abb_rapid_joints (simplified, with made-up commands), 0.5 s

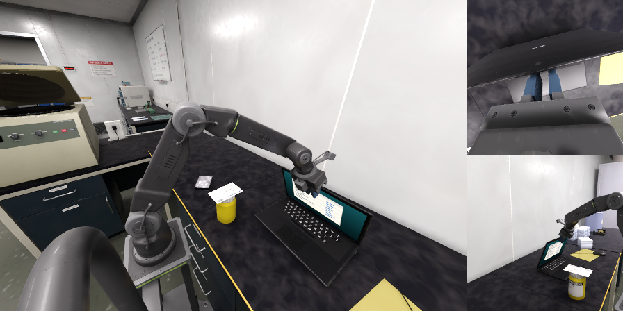R joints 13 25 91 1 33 -16, 528 -170 207, 50 -11 -86, 1 -99 13, 15. Camera 64 -420 567, 44 78 -44, 87 -49 0
MoveAbsJ [13.0,24.7,91.1,0.8,33.3,-15.9], v10, fine, tool0;
g_MoveTo 14.6;

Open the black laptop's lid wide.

MoveAbsJ [10.4,40.8,64.5,1.3,41.1,-13.5], v300, fine, tool0;
